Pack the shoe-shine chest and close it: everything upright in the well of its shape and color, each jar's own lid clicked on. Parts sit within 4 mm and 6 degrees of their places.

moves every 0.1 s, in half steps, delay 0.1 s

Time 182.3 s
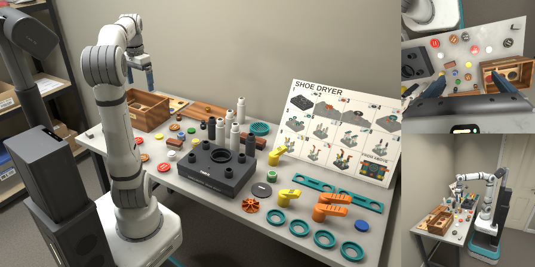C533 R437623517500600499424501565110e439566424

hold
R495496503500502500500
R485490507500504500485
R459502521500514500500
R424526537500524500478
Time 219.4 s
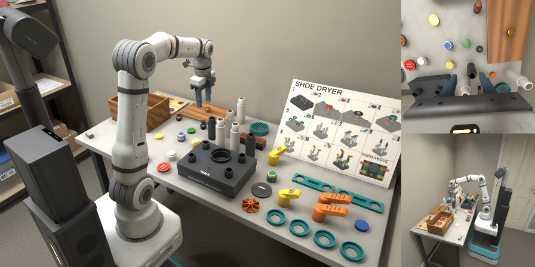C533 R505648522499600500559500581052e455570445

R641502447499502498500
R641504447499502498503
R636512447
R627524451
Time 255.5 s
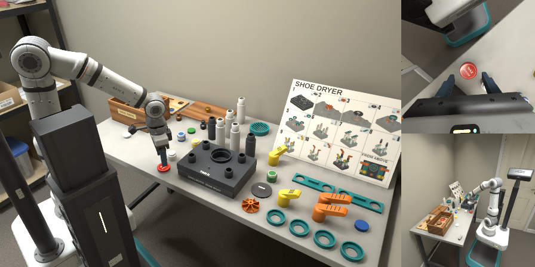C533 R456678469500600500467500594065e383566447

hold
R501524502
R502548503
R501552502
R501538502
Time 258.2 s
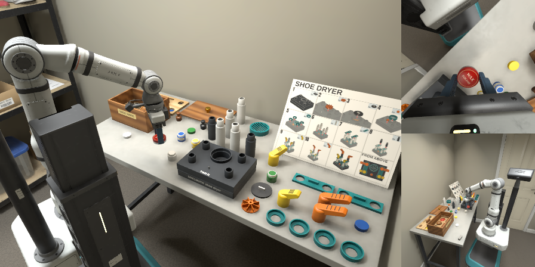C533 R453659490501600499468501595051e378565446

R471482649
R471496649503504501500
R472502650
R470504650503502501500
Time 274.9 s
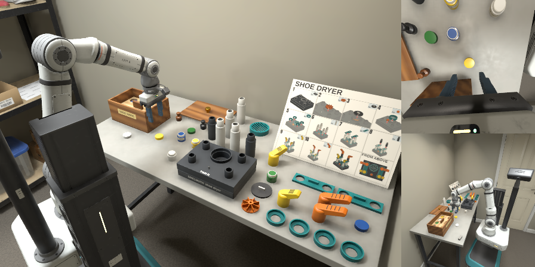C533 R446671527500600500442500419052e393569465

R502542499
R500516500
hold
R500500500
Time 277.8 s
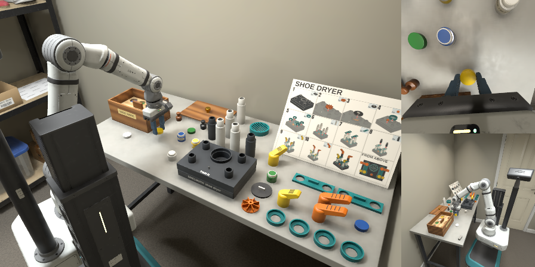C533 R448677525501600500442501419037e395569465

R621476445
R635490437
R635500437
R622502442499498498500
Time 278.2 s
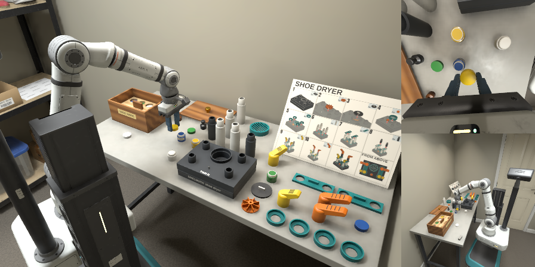C533 R471672514500600501442500419037e406572465

R585502460
R549500477
R518500491
hold
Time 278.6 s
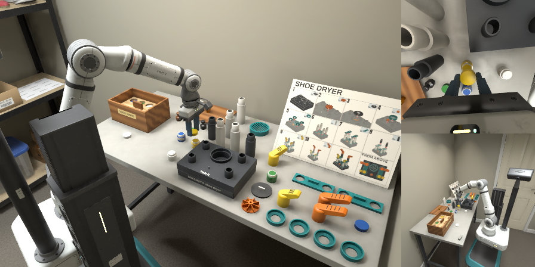C533 R487673506500600500443500418037e413574465

hold
hold
hold
R501520502
R501540502
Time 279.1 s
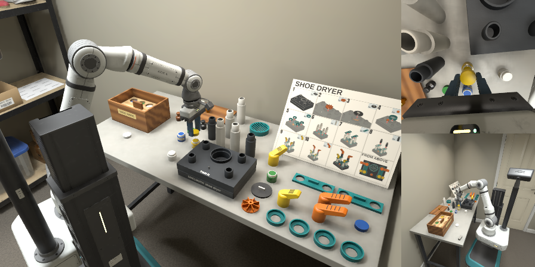C533 R487674506500600500443500418037e413575466

R501548502
R500538500
R500530500
R500526500
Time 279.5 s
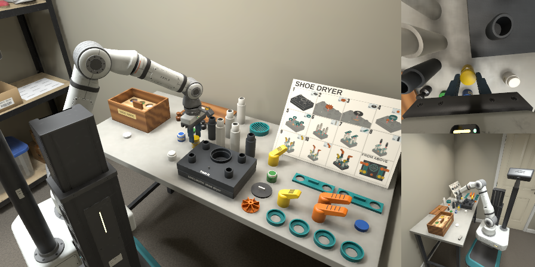C533 R487682506500600500443501418037e416576467

R500526500
R500534500
R499532498
R497516499
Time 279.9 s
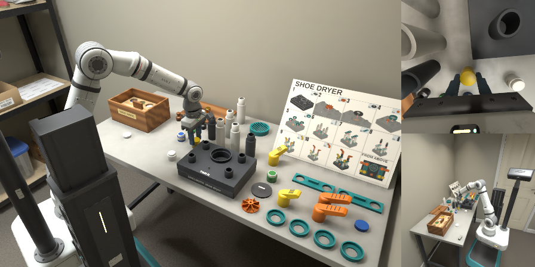C533 R487684507501600500443501418037e417577468

R497498499
R497478499
R499460498
R499454498
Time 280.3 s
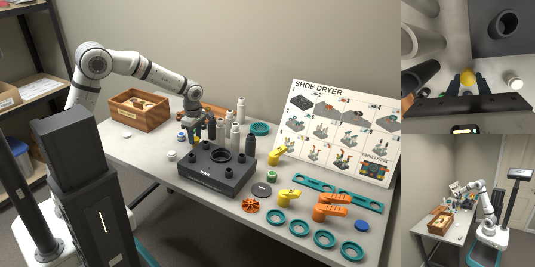C533 R487680506500600500443500418037e415576467

R500470500
hold
hold
hold
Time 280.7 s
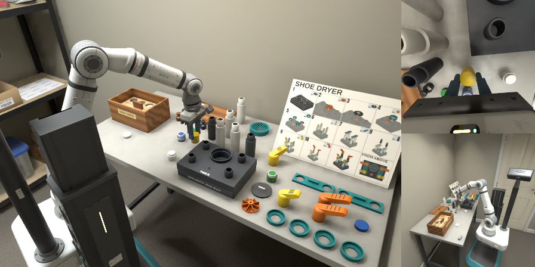C533 R487677506500600500443500418037e414575466

R500490500
R500478500
R498448504500502500500
R494424509500504500500
R476406529500512500500
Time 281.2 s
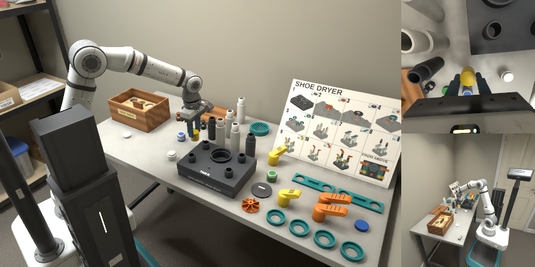C533 R487670507500600500442500419037e411574465

R458408554500522500500
R436430583500534500500
R421456602501540502500
R414482613501544502500
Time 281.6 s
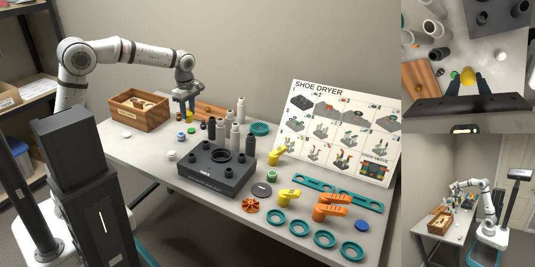C533 R477654519501600500429500430037e403571466

R413494614501546502500
R411500615501548502500
R411502615501548502500
R412502617501548502500
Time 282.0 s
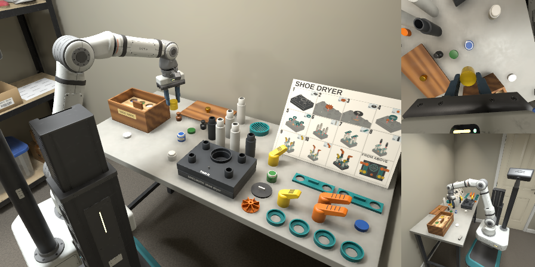C533 R460652542501600499410500456037e400573474

R416502612501546502500
R426502597503540501500
R440502579503532501500
R464502548501520502500
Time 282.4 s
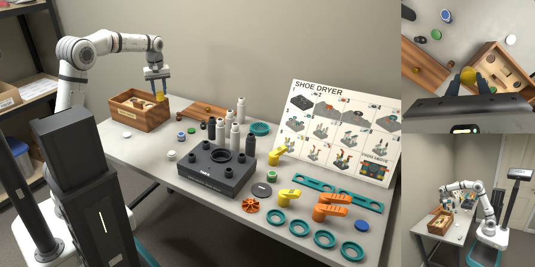C533 R444653563501600500401501484037e398576484

R484502524
R497500507500502500500
hold
hold
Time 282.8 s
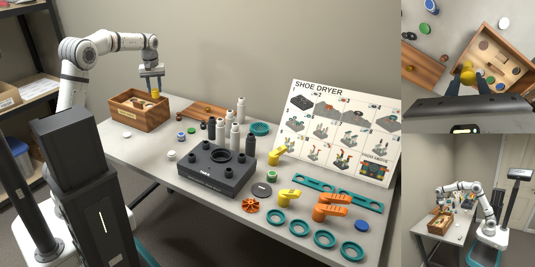C533 R440653568500600500400500490037e398577487

hold
R500518500
R498538501
R498558501
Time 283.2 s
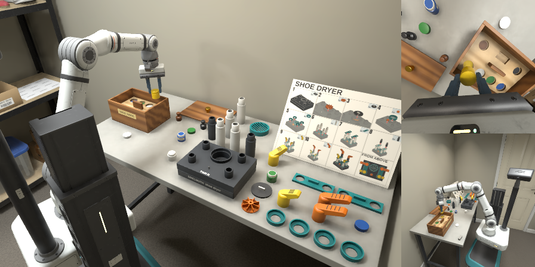C533 R440656568500600500400500490037e398577487

R500564500
R502554499
R502538499
R500526500
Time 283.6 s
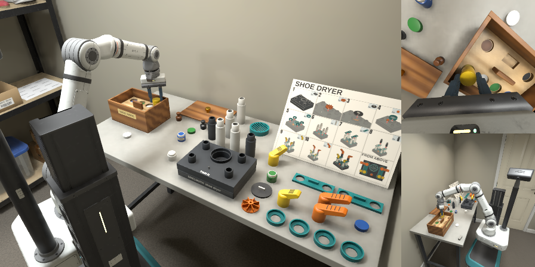C533 R440667568500600500400500490037e399579489

R500522500
R500514500
hold
R500500500
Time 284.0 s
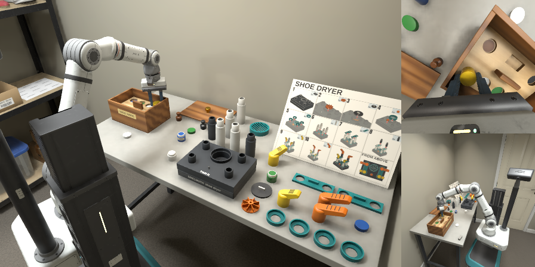C533 R440670567500600500400500490037e400579490

hold
hold
R500500500500500500510
R500500500500500500506
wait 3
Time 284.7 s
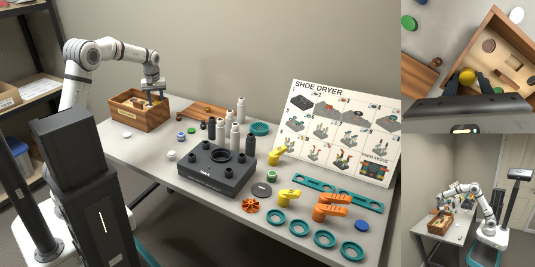C533 R440670568500600499400500490043e400579490

hold
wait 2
R500490500
R500476500
R500450500
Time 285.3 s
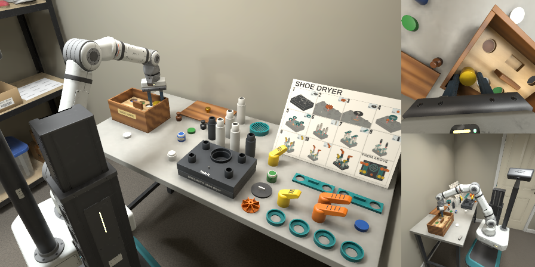C533 R440669568500600499400500490043e399579490

R499436498
R499442498
R497460495
R484482482500502500500
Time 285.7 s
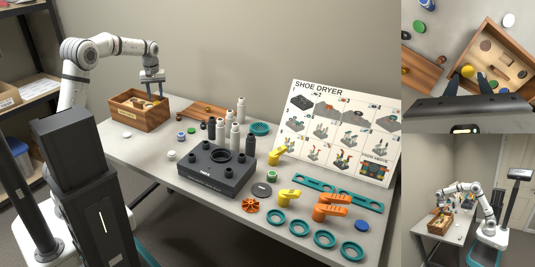C533 R440658567500600500400500490043e398577487

R468494463500504500505
R441500433500506500500
R423500411500508500509
R408498395501508502500
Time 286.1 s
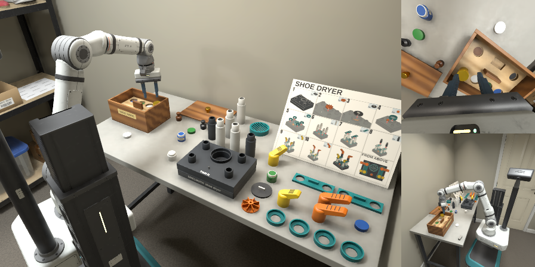C533 R432657558500600500400500493047e391571475

R407500393501508502500
R411508400500508500500
R420518411498508501500
R445544437498506501500
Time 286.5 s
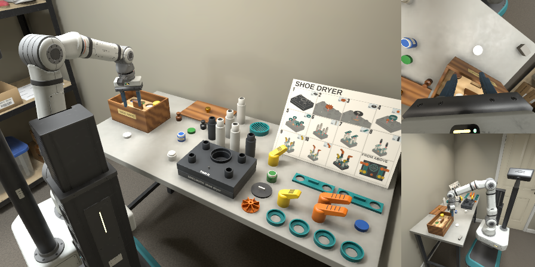C533 R414658538501600501400501499052e380566454

R468570463
R487590487
R495588496
R500566500
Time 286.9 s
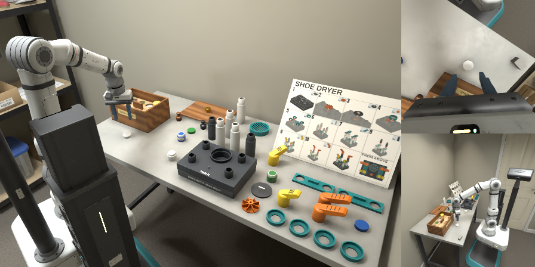C533 R408672531500600500400500501052e380566456

R501538502
R501514502
hold
R500500500
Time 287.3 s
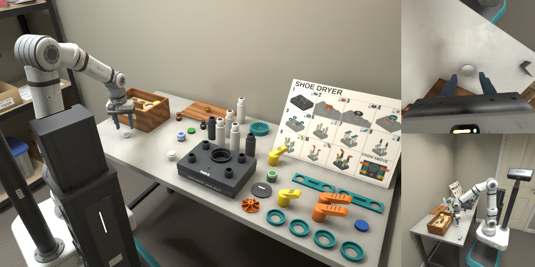C533 R408679531500600500400500501052e382567459

hold
hold
R500524500
R502546499
R502550499
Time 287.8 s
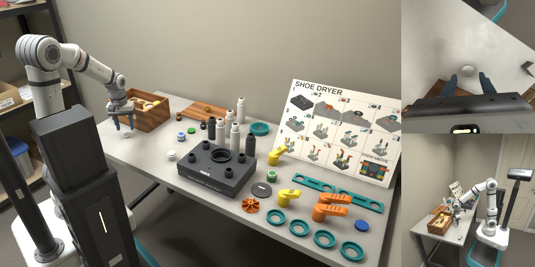C533 R408684531500600500400500501052e383567462

R500536500
R499522498
R500516500
R500506500
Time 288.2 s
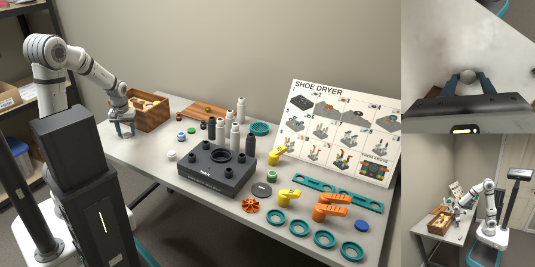C533 R408689530500600500400500501052e384568466

hold
hold
R500500500500500500473
hold
hold
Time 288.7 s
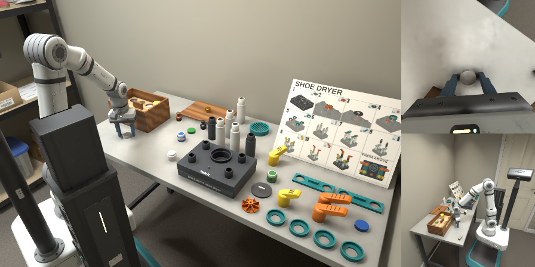C533 R408690530500600500400500501049e384568466

hold
hold
hold
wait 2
R500488500
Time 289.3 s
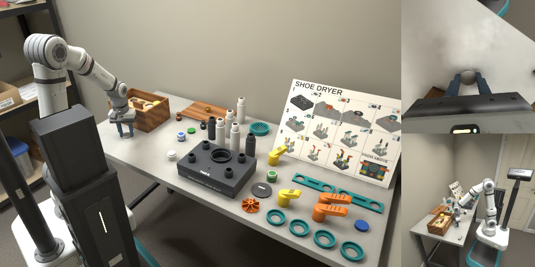C533 R408690530500600500400500501037e384568466

R500472500
R502446496
R512428488
R538428470
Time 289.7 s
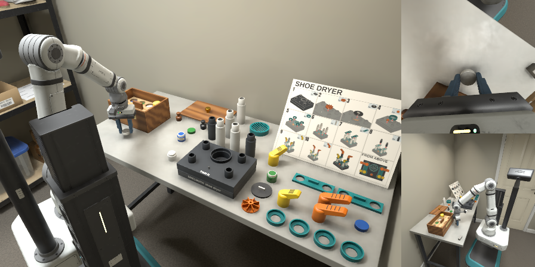C533 R409680530500600500400500501037e382567459

R565444449
R593470427
R608488413
R620500406
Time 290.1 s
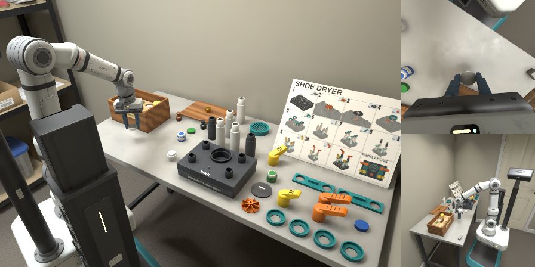C533 R425673517499600501400499501037e380566451

R621502403
R621502403
R619502404498498497500
R612502411
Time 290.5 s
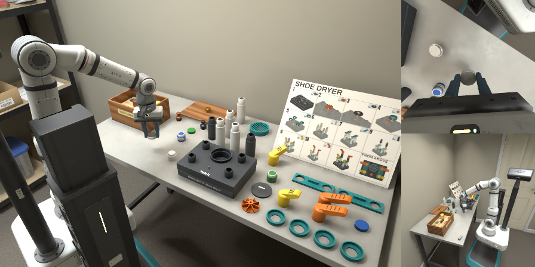C533 R449673498499600501400499501037e384566451

R598502422
R568500447
R540500469
R516502488
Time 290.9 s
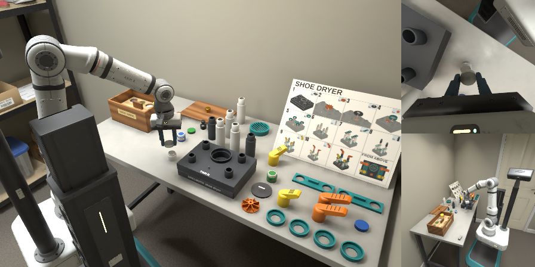C533 R463673486500600501400500500037e390567452

hold
hold
hold
R499520503
R496538505
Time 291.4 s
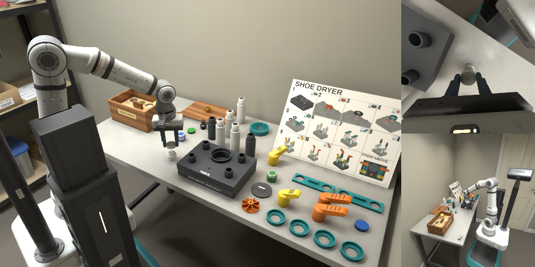C533 R464674486500600500400500500037e391567452

R498546504
R498538501
R500530500
R500526500
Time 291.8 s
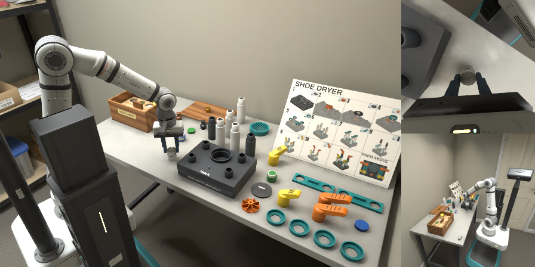C533 R463682486500600500400500500037e395568454

R500522500
R500522500
R500522500
R500518500
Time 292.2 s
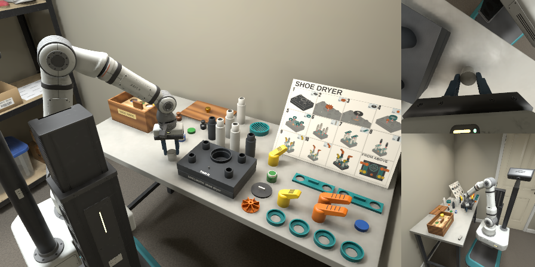C533 R463684486501600501400501500038e397568455

R500500500
R500480500
R500462500
R500454500
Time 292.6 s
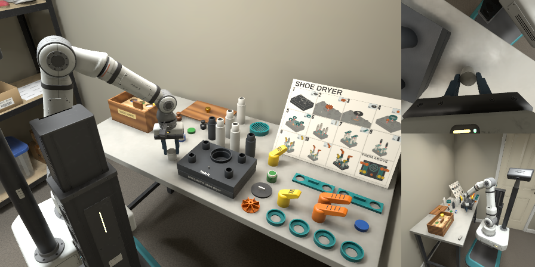C533 R464680486500600500400500500037e394568454

R500470500
hold
hold
hold
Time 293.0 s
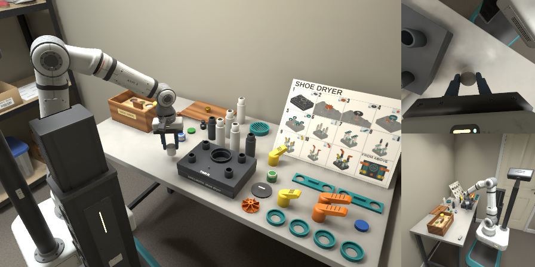C533 R464677486500600500400500500037e392567453

R500490500
R498478501
R498448504
R495424510
R484406535
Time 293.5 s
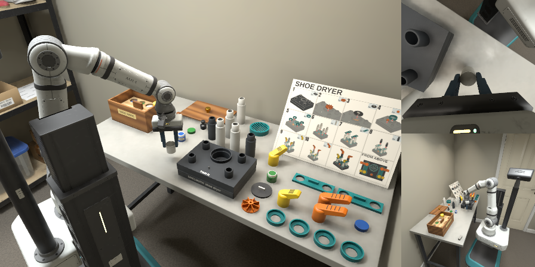C533 R463670487500600500400500500037e388566451

R474408565
R462430598499502503500
R454458620501504502500
R447484633501504502500
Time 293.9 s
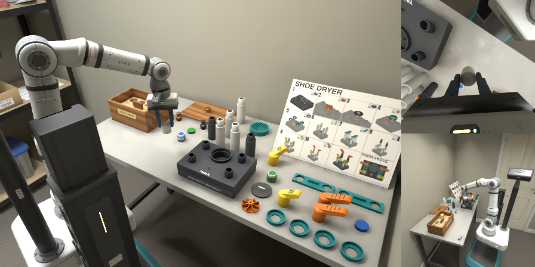C533 R458654501500600499400500501037e385566452

R445494637501504502500
R446502638501504502500
R446502638
R446502638503504501500
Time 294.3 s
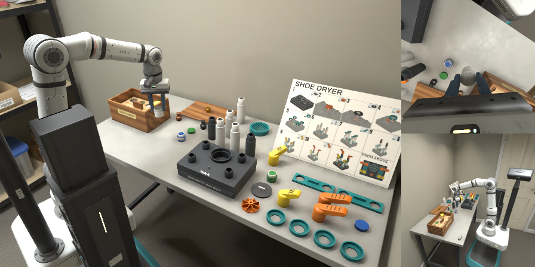C533 R447652528500600499400500504037e390568462

R446502638
R448504637503504501500
R447504636
R452504625500504500500
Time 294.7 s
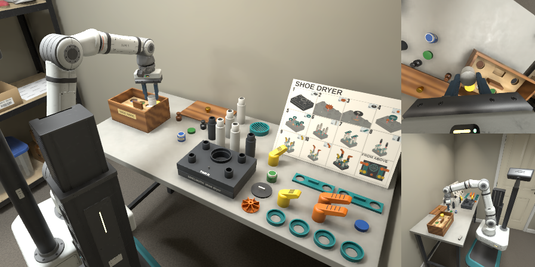C533 R437652555500600500400500506037e393572478

R458502608
R474502572
R486502539
R495500515503502501500
